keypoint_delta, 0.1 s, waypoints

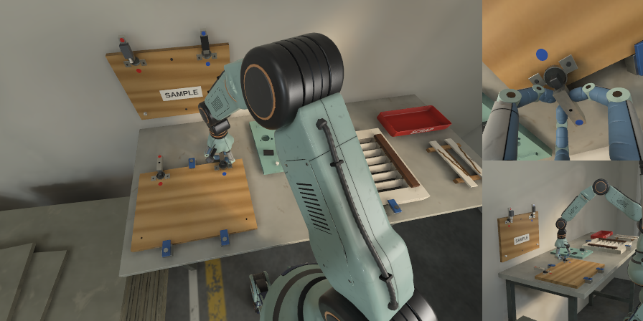R -70 648 452, 3 100 3, -66 0 75, 21, tips 0 -18 132, 19 9 132, -14 7 131. Base. Camera 679, 0 83 56, 100 0 0

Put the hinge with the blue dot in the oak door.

R500506500491500511509500490t500503498i493495495m505500498 B500500500
